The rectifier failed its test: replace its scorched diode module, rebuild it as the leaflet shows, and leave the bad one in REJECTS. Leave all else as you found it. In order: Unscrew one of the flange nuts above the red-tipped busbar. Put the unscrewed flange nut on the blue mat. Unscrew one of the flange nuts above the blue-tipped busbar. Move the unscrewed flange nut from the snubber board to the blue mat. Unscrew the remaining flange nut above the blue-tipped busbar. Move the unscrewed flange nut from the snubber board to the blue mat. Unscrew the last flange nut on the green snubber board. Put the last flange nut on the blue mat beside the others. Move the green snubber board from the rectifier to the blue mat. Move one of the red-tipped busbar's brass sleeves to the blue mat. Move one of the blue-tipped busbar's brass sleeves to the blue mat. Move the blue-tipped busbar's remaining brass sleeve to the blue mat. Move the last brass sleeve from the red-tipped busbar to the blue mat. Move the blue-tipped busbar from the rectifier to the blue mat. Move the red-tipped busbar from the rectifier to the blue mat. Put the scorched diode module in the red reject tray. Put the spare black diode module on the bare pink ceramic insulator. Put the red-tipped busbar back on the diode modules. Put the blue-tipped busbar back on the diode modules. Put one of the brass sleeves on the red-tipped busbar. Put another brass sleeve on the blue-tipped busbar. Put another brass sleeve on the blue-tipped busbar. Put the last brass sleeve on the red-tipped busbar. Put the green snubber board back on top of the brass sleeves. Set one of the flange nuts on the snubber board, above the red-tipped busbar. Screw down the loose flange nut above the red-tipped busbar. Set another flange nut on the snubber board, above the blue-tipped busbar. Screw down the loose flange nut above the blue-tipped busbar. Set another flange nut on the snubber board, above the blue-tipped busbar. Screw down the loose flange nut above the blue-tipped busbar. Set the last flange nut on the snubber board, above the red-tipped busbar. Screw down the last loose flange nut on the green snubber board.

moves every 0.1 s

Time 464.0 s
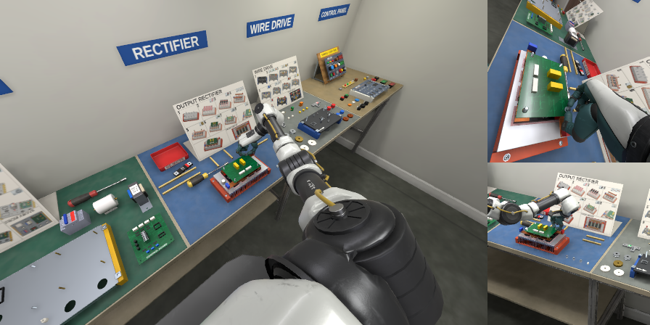C547 R503653402492600498402491480004t516532606i519559608m507544569r490541561l478540555e541598333 E461548

R500498498
Rt501500500i500503500
Rm500500503r500500502l500500502
R500497499500503500500m500499504l500499502
R501497499500514500500i499501500r500500502l501499502
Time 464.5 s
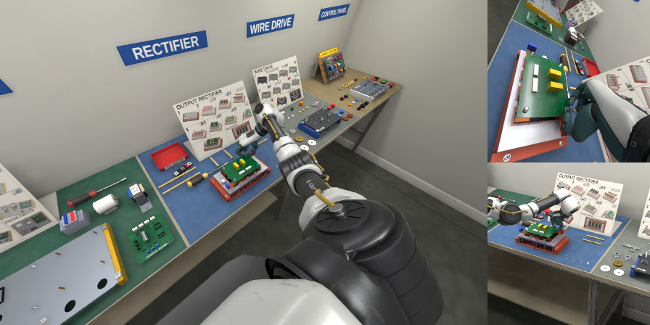C547 R503653402492600498402492482007t517531606i519562608m507544572r490541563l478539557e542598333 E461548

R501496499500525500500m500500502r500500502l501500502
R501496497500531500500r500500502
R501496497501534500500r500500502
R501498498501538500500l500500501
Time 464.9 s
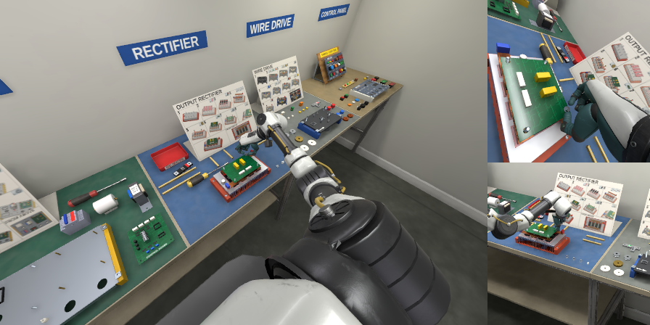C547 R504652403493600501403492523007t517531606i518563608m507544573r490541565l479539559e556606323 E461548

R500498498500541500500m500500501
R499498498500542501500
R499498498501542500500
R500499498501543500500
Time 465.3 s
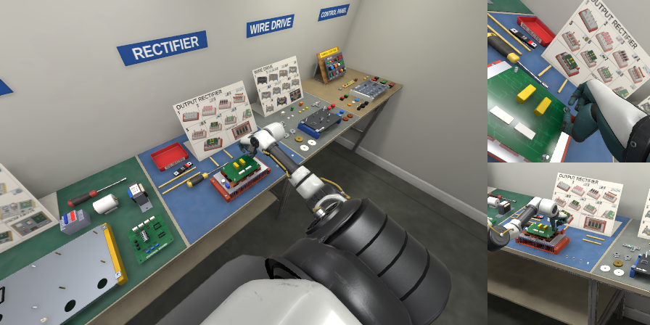C547 R504652403494600506432492573007t517531606i518563608m507544574r490541566l479539560e561614312 E461548

R500500498501545500500
R500501498500546499500
R500501499500550499500
R500501498500550499500
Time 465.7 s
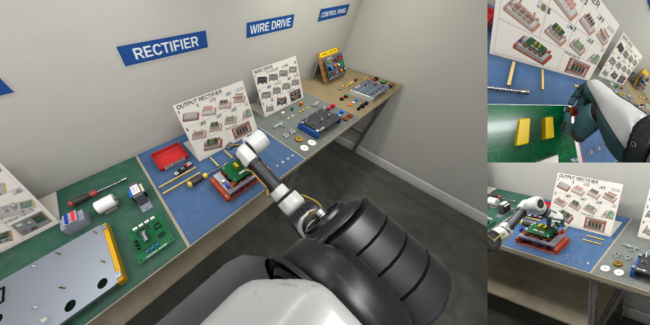C547 R505652403498600509492491599007t517531606i518563608m507544574r490541566l479539560e546623305 E461548

R499501498500534499500
hold
hold
hold
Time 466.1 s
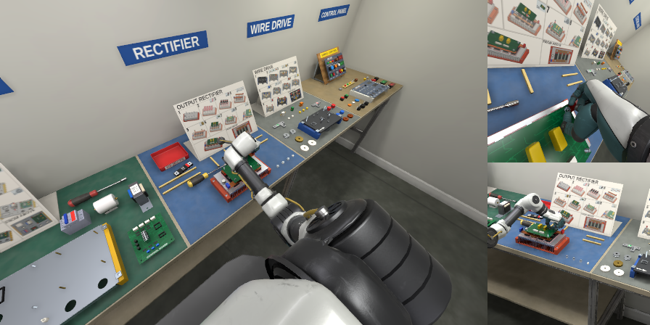C547 R506653402501600509522491597007t517531606i518563608m507544574r490541566l479539560e537624304 E461548

hold
hold
Rt500505500i501494500
hold
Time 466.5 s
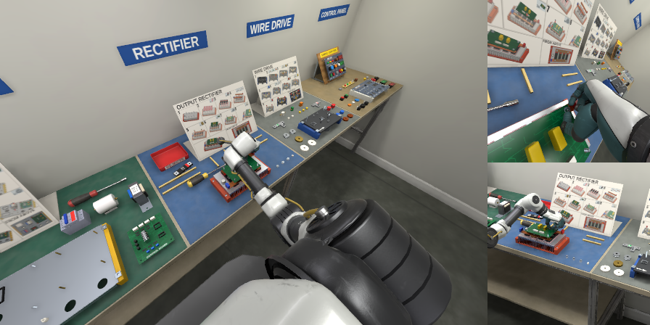C547 R505653402502600509521491597005t517532606i518562608m507544574r490541566l479539560e536624304 E461548

Ri501494499
Rt501498500i501494500
Rt501500498i501497498
Rt501505496i501494496m500500497r500500498l500500498
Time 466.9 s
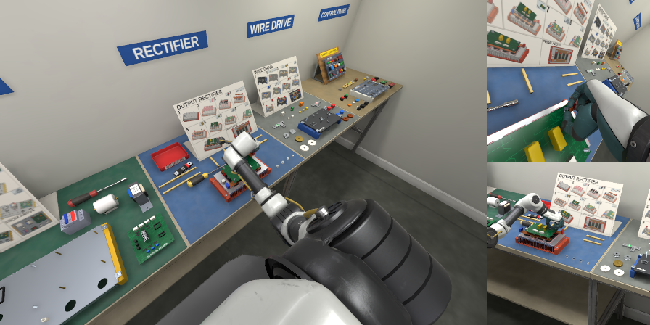C547 R505653402502600509521491597002t518533607i519556609m507544574r490541566l479539560e536624304 E461548

Rt501511494i501491493r500500497l501500497
Rt501512494i502490493m500500497
R499498499500489500500t502513494i503488493m500500497r500500497l501501497
R499498500500467500500t501511495i502489494m500500497r500500497
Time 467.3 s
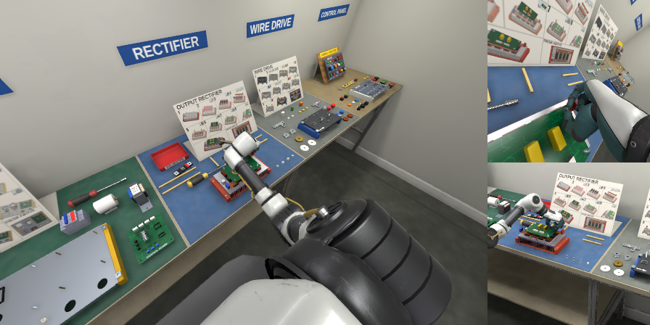C547 R505653402501600508516491598000t517535606i520556608m507544570r490541562l479539556e538624304 E461548

R498498499500453500500t502511495i501488494m500500497l500500498
R499498499500451500500t502511494i502488493m500500497r500500497l500500498
R498499499499453500500
R497499499499455500500i501487492m500500497r500501497l500501498
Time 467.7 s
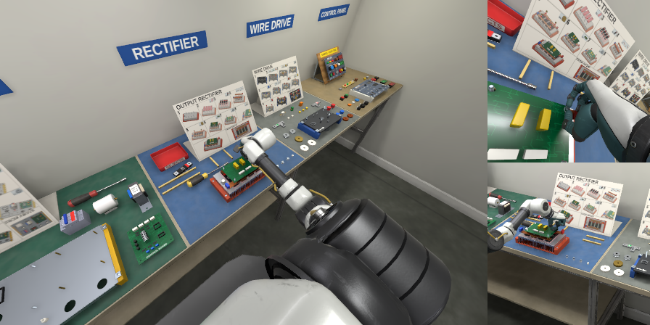C547 R504653403497600507451492587000t516536606i523555608m507544567r490541559l479540553e556618309 E461548

R497498498500457501500t503512494i499488493m500500497l500501498
R498499498500457501500t503509496i498491495m500501498
R499499499500457501500t503506497i500493496r499501500l500501500
R499499500499458501500
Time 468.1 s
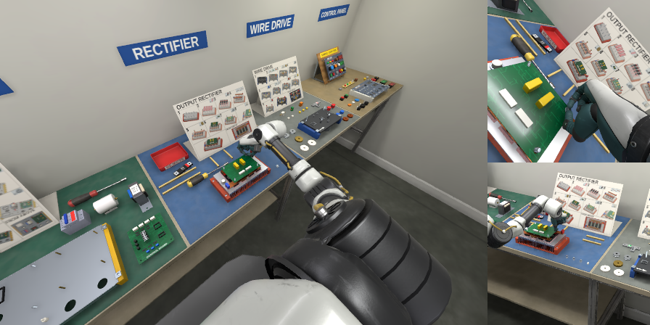C547 R504653403493600504410492543000t515536606i519555608m507545564r490542557l478541552e560609319 E461548

R499499499499461500500t503508496i502491495m500500501l500500501
R499499499500465500500
R499499499500467500500t503510495i502490494
R499498498500474501500t502511495
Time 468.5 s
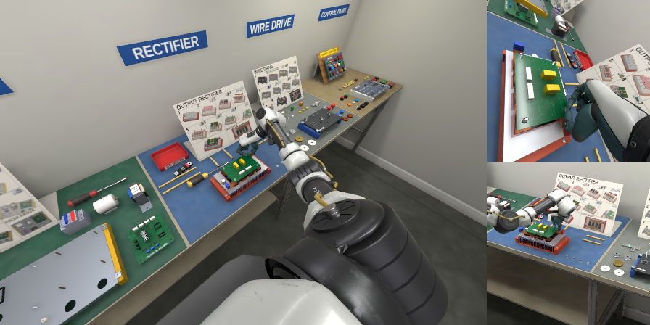C547 R503653403492600499401492493000t517536606i520554608m507545565r490542558l478541553e546601330 E461548

R499498498500486500500t502511495i501489494m500500499l501500499
Rt502512494i501489493r500501499
Ri501488493
Rt503513493i502488492l500501499
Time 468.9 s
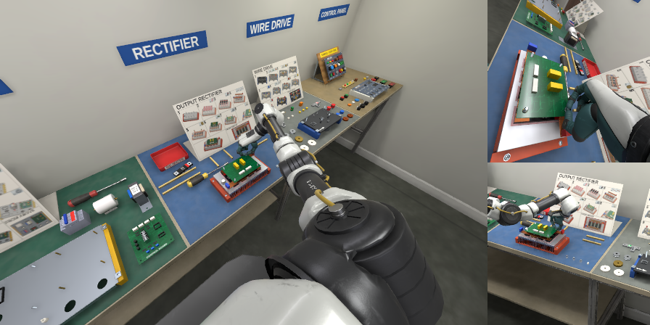C547 R503653402492600498402492480000t516536606i520553608m507545564r490543557l479541552e541598333 E461548

Rt502507497i501493496
Rt501500500i501500500l500500501
Rt501498500i501502500r500499501l500499501
Rt500495500i500505500
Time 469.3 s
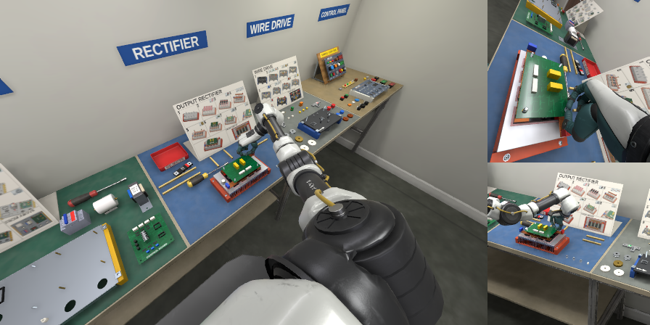C547 R503653402492600498402492480000t516535606i520553608m507545564r490543557l478541552e541598333 E461548

Rt500493500i499511500m500499503r500500502l500500501
Rt501494500i498511500m500500506r500500503l500500502
Rt501500500i497511500m500500506r500500504l501497503
Ri498509501m499500506r500500504l501498504
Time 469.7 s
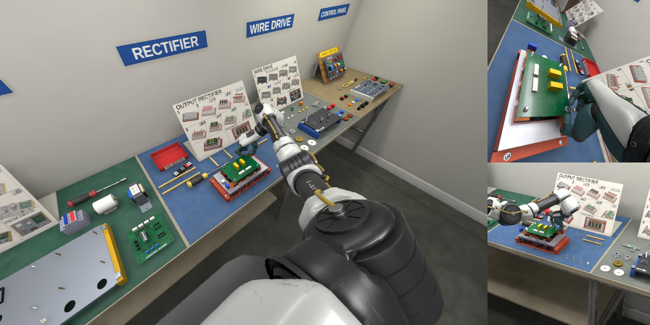C547 R503653402492600498402492481010t517529606i519564607m507544569r490542560l478540554e541598333 E461548

R500497498500507500500i499500500m499499505r500500502l500500502
R501497498500519500500i500497501r500500502l501500502
R503497498500529500500i500496500r500500502l501500502
R502497497500533500500l501499502
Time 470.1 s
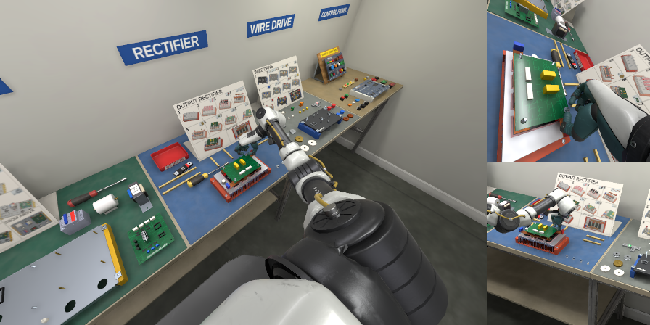C547 R504653402492600500400492504007t517531606i518564608m506543574r490542564l479539557e551603327 E461548

R501497498500537500500r500499501l500500502
R500498498501540500500i500499500r500499501
R499498498501542500500
R499498498501542501500r500499501
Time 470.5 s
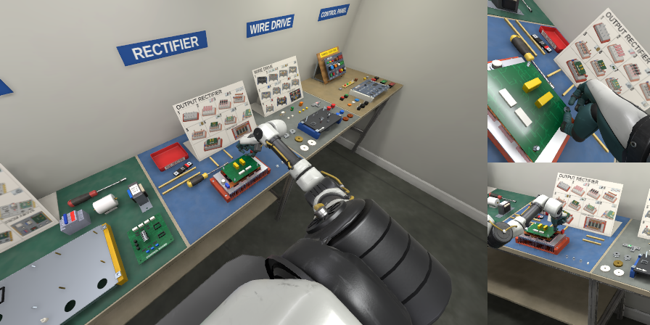C547 R504652403494600504418493556007t517531606i518563608m506543574r490541565l479539559e561611316 E461548

R500498498501543501500
R501499498500544500500
R500500499500545499500
R500501499500548499500
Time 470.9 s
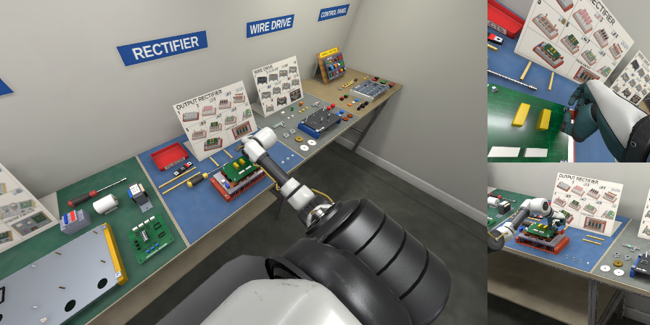C547 R505652403496600508466492594007t517531606i518563608m506543574r490540566l479539559e554620307 E461548

R500502498500552499500
R499501498500543498500
R498500498500523498500
hold
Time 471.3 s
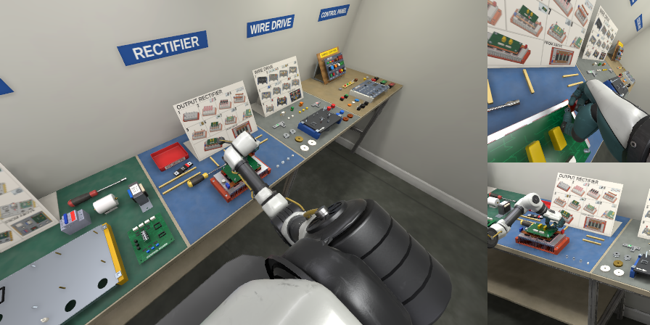C547 R505653402501600509521491597007t517531606i518563608m506543574r490540566l479539559e537624304 E461548

hold
hold
hold
Rt500505500i500495500
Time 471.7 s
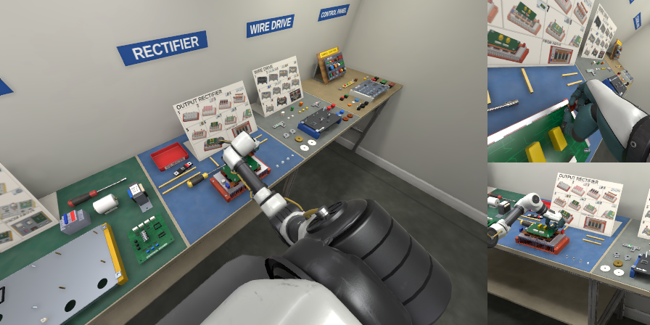C547 R505653402502600508522491597007t517531606i518563608m506543574r490540566l479539559e535624304 E461548

hold
Ri500495500
Rt501498500i501495500
Ri501495500
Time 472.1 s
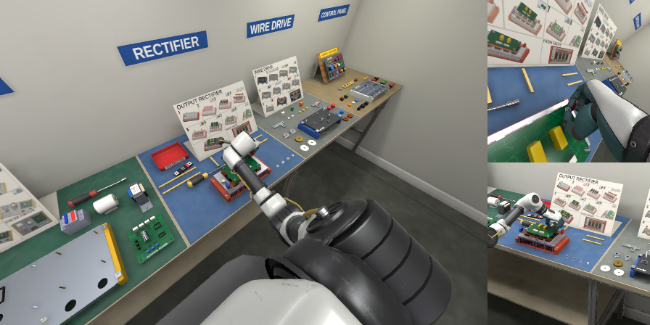C547 R505653402502600508522491597001t517534607i518558608m506543574r490540566l479539559e536624305 E461548

Rt500500499i500498499
Rt500506497i501494496m500501498r500500498l500500498
Rt501511494i502491493m500500497r500500497l501500497
R500498498500496500500t501512494i502489493m500500497r500500497
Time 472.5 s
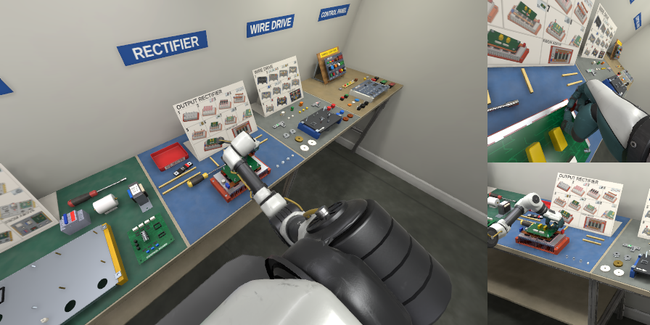C547 R505653402502600508522492597001t518534606i519556608m506544572r490540564l479539558e536624304 E461548

R500498499500478500500t501513494i502487493m500500497r500500497l501501497
R500499500500459500500m500500497r500500497
R499499500500451501500t501511494i502488493m500500497r500500497l500500498
R499499499500451501500t501510494i501489493m500500497r500500497l500500498
